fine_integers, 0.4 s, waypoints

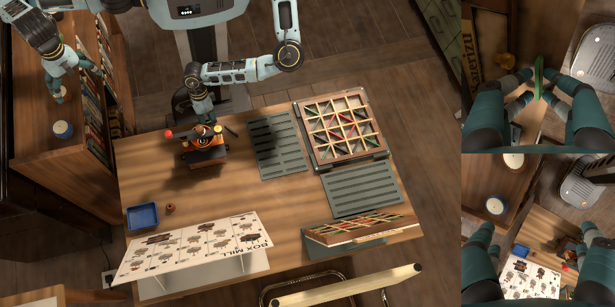R 286 -395 353, 0 0 -100, -50 87 0, 112, tips 19 -66 131, 19 66 131, -19 66 131, -19 -66 131. L 326 -57 11, 30 6 -95, -93 -18 -31, 12, tips 19 14 131, 19 -14 131, -19 -14 131, -19 14 131. Base. Camera 930 -83 1232, -35 6 -93, 22 97 -2
28568,-39476,35279,8078,-30358,-14,11170,1858,-6588,13115,1857,6571,13121,-1857,6571,13121,-1857,-6575,13119,32577,-5715,1138,-22262,18377,-2900,1204,1894,1389,13128,1857,-1435,13084,-1857,-1406,13111,-1857,1419,13125,0,0,0

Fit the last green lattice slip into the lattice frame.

28561,-39475,35276,8077,-30359,-20,11170,1858,-6583,13117,1857,6567,13123,-1857,6567,13122,-1857,-6567,13123,32591,-5707,1156,-22269,18377,-2900,76,1896,819,13138,1857,-1076,13092,-1857,-980,13122,-1857,1008,13140,-5,5,0
